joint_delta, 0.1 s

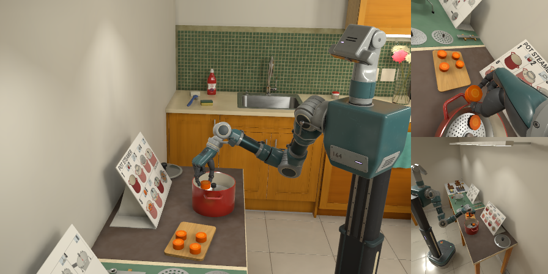R joints -24 25 63 111 61 -88 -28, 260 -516 172, 0 10 -100, 99 -13 -1, 21, tips 15 22 125, 15 72 125, 7 45 63, -10 42 57, -22 41 51. Torso joints 875. Base. Camera 1199 650 912, -59 -73 -34, -78 62 2

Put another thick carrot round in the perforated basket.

R458502553464569478408485t501511498i501488498m500500500r500502499l500501499
